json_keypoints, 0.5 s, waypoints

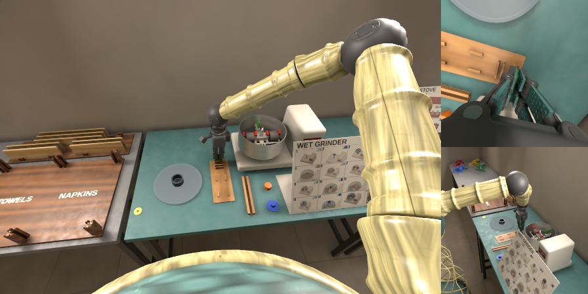R 746 -71 916, 0 1 -100, 100 0 0, 5. Base. Camera 131 -10 1616, 68 -8 -72, -12 -99 0
{"arm": {"points": [745.8, -72.5, 1036.0, 733.7, -71.2, 915.9, 758.5, -71.2, 916.0]}, "base": [0.0, 0.0, 0.000]}

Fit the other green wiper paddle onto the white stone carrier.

{"arm": {"points": [736.1, -116.0, 1140.6, 727.7, -119.3, 1020.5, 745.1, -109.5, 1020.7]}, "base": [-0.1, 0.0, 0.000]}
